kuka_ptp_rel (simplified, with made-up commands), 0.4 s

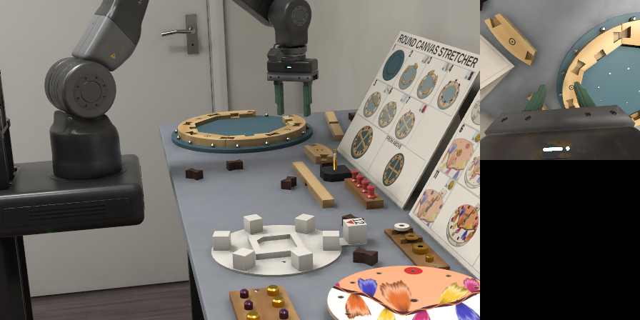R joints -24 40 87 0 53 -32, 540 144 83, 0 0 -100, -83 56 0, 56. Torso joints 487. Base. Camera 161 -1666 488, 13 95 -27, 99 -15 -5

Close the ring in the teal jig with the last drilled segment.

PTP_REL {A1 9.92, A2 0.17, A3 -0.35, A4 0.18, A5 0.36, A6 -33.03}
